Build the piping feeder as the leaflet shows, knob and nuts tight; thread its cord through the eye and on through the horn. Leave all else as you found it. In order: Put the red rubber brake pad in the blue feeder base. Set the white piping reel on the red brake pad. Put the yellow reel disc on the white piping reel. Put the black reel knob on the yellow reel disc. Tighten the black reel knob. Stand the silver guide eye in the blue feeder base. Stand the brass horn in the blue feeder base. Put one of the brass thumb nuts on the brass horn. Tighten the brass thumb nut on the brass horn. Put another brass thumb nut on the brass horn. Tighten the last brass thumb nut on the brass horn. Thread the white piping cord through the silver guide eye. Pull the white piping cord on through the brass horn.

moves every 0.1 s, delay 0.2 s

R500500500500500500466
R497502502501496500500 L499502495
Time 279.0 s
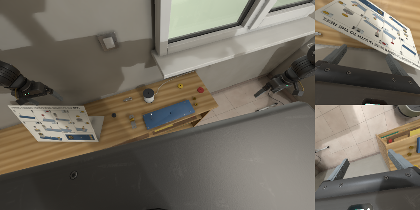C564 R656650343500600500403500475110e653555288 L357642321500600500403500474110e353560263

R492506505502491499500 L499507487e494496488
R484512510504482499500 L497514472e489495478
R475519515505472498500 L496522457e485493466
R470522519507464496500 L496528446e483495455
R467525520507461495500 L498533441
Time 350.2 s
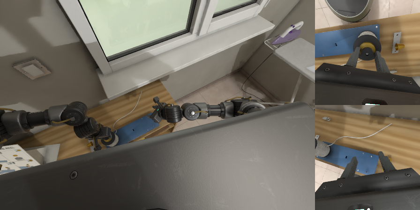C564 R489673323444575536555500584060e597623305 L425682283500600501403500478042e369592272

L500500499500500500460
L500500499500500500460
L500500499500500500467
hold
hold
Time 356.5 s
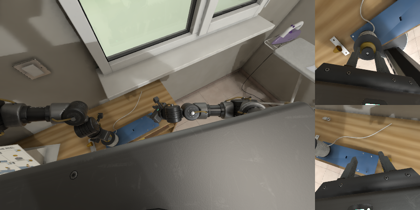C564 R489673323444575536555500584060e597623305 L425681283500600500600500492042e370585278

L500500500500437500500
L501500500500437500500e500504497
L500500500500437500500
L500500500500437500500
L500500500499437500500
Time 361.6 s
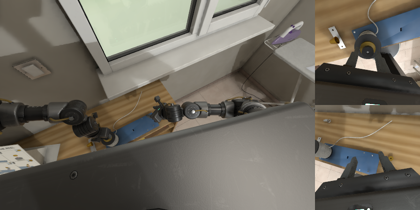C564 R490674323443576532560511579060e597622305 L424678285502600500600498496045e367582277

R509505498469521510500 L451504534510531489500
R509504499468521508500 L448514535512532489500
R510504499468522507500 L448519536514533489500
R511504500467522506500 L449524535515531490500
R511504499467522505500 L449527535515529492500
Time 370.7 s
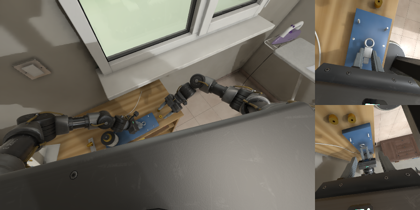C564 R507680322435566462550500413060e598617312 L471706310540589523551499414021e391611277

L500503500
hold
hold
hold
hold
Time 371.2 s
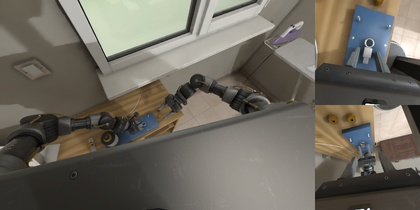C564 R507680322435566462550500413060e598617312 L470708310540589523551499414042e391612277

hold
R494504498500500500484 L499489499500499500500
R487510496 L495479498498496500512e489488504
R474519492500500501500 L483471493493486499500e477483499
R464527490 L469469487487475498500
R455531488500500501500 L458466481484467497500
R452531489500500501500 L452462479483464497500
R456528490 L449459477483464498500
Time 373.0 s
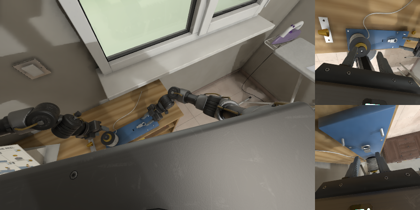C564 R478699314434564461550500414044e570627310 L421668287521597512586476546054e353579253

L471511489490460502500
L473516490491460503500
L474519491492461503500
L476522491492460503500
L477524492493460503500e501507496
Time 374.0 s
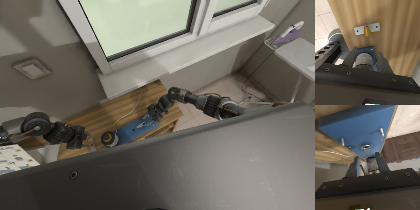C564 R478699314434564461550500413044e570627310 L397685278503600502478499598054e352583246

L492513497499484502500
L496506499500492501500
hold
hold
hold
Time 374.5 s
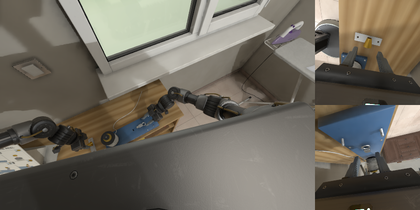C564 R478699314434564461550500414044e570627310 L393692277499600500449500586054e353586245

R494505497
R488511494
R483515491
R482516490
R485513491
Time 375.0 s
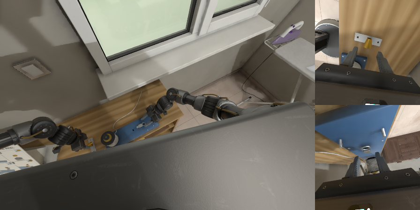C564 R475702312433564461550500414044e566628309 L392692276499600500449500586054e353586245

R489510493
R495507497
R497505498
hold
hold
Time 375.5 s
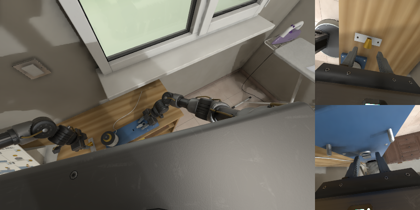C564 R470706309433564461550500414044e559629307 L392692276499600500449500586054e353586245

hold
R501500500500500500460
R501500500500500500460
R500500500500500500460
R500500500500500500470
hold
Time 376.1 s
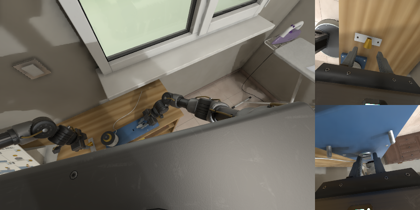C564 R470707309434564461550500414022e559629307 L392692276499600500449500586054e353586245

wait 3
R502491499502498501500
R505481498505495503500
R511472494513488506500
R517469490520481510500
R520469488525476512500
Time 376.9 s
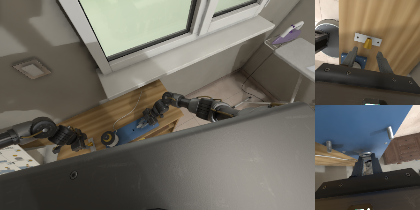C564 R471703309434564461553504416021e566629308 L393692276499600500449500586054e354586245

R520472488527474513500
R517475489527473513500
R515479490526473513500
R513483492526473512500
R511486493526473512500
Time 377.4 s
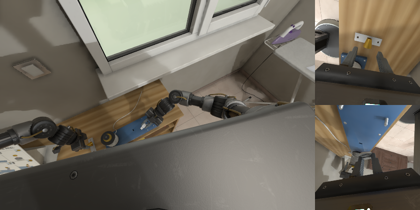C564 R480690304436567463575545452021e581625311 L392692276499600500449500586054e353586245

R509489494526473512500
R507492494526473512500
R505495495526473512500
R501497496526472512500
R499500496525471512500
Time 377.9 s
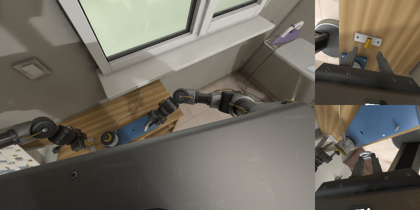C564 R484684301438570464572569510021e586620315 L392692276499600500449500586054e353586245

R498503498525472512500
R496505499525472512500
R494507499526472512500
R491508500525471511500
R490510499525471511500
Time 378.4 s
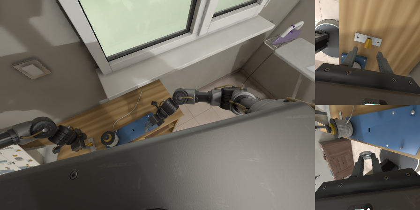C564 R483685299440572465540565565021e584618318 L392692276499600500449500586054e353586245

R488511501525471511500
R486513500524471511500
R484514501524470511500
R482515502524470510500
R482515502523472510500
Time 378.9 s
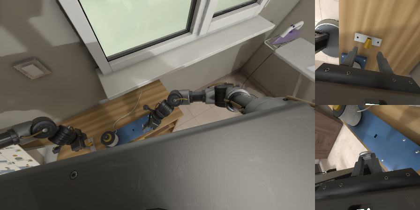C564 R478690299442575467492536593021e575616322 L392692276499600500449500586054e353586245

R483513502520476509500
R487510501514482506500
R491506501510488504500
R496503501505494502500
hold
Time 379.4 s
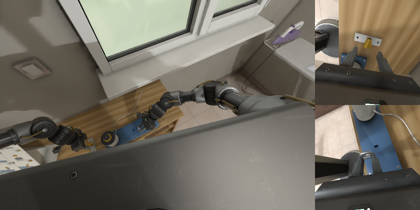C564 R470696300445577468453503588021e565615324 L393692276499600500449500586054e354586245

hold
hold
R492501502
R484502503
R474503505
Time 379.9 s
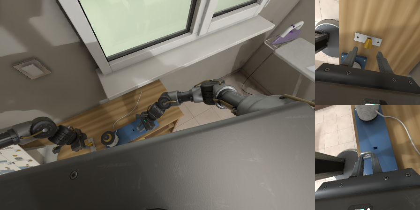C564 R469697300445577468450500587021e563615324 L392692276499600500449500586054e353586245

R471504506
R477506505
R487508503
R497508501
R500506500
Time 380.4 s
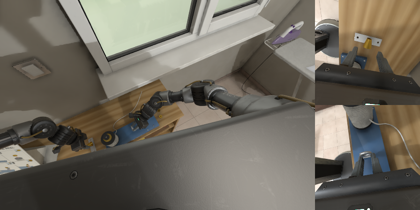C564 R459700302445577468450500587021e552616322 L393692276499600500449500586054e354586245

R501505500
R500504499
R499503500
hold
R500500500
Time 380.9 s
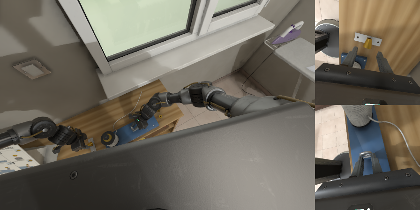C564 R459702302445577468450500587021e551617321 L392692276499600500449500586054e353586245

hold
hold
R500504500
R500508500
R500510500
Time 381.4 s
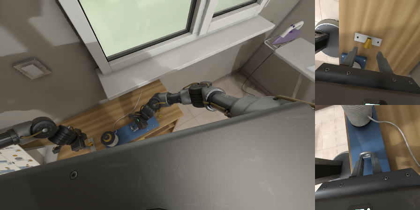C564 R458702302445577468450500587021e551617321 L392692276499600500449500586054e353586245

R501508500500500500521
hold
R500502500
hold
hold
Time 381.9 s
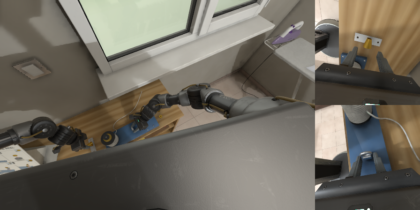C564 R459706302445577468450500587042e549618319 L392692276499600500449500586054e353586245

hold
R505492502 L500510500
R510483505 L500520500
R516473509 L501529499
R518468510 L501530500
R516471509 L500528500
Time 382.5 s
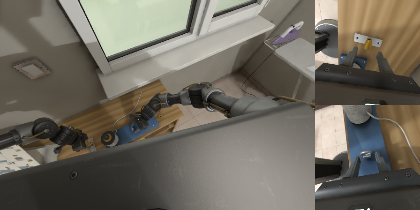C564 R461702304445577468450500587042e554616323 L392697277499600499449500586054e355590246

R512479506 L500522500
R506490502 L500513500
R502496501
hold
hold
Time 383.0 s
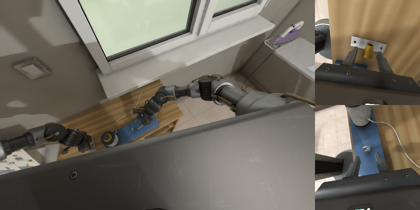C564 R466692307445577469450500587042e561612327 L393707276499600499449500586054e358595246

hold
L500499500500500500460
L500499500500500500460
L500500500500500500460
L500500500500500500460
L500500500500500500464
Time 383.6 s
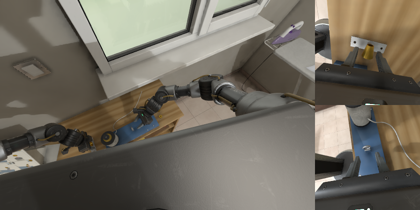C564 R466692307445577468450500587042e561611327 L393707276499600500449500586043e358595246

hold
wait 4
R505498501498504498500 L501493502500504500500
R512497502495509495500 L503488505500509500500
R523495504490517490500 L507488511500521500500
R531493505486524487500 L512494516499532500500e506497522
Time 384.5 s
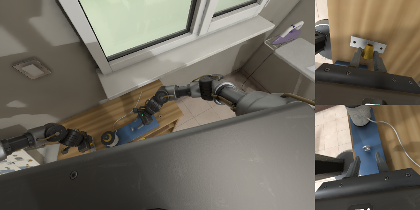C564 R468692307445578469454504589042e563611327 L393705277499600500453500588032e358594246

R538492506483529485500 L515497520500539500500e509498527
R539491507483530484500 L516498521500541500500
R540491508483531484500 L517497520500542500500
R539491507484532484500 L517495519500542499500
R539492506485533484500 L518493518500541499500
